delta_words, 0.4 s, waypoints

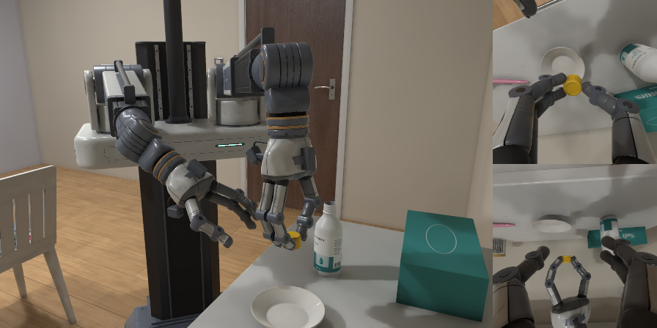R -16 276 601, 75 53 -40, 47 0 88, 73, tips 0 -46 146, 12 45 147, -12 45 147. L 68 255 529, 6 99 -11, 75 3 66, 20, tips 0 17 144, 12 -20 146, -12 -19 146. Camera 377, 0 27 96, 100 1 0

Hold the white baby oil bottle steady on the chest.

R right 57 down 4 away 34 ccw 5 open 1i500500500m500500500 L right 36 up 50 away 56 ccw 17 close 15t500494498i500505499m500504499
